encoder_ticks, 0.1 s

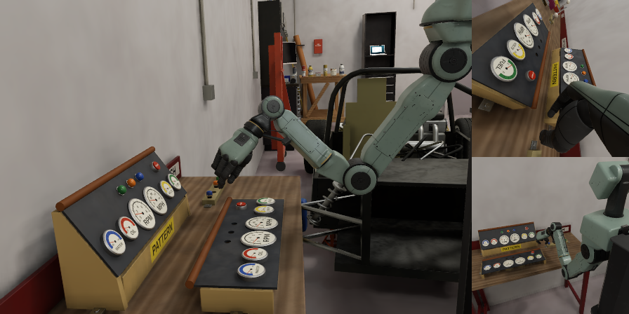R joints 6 29 107 23 -95 -64, 717 5 100, 42 -25 -87, 52 86 0, 18, tips 20 30 148, 20 82 150, 8 52 89, -13 48 80. Torso joints 571. Base. Camera 629 1192 450, 5 -97 -23, -100 -3 -5
2117,2379,3268,2305,969,1316,18,20,30,148,20,82,150,8,52,89,-13,48,80,571,0,0,2048

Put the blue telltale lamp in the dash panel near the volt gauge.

2180,2429,3163,2389,981,1203,18,20,29,149,20,82,150,8,52,89,-14,48,80,571,0,0,2048
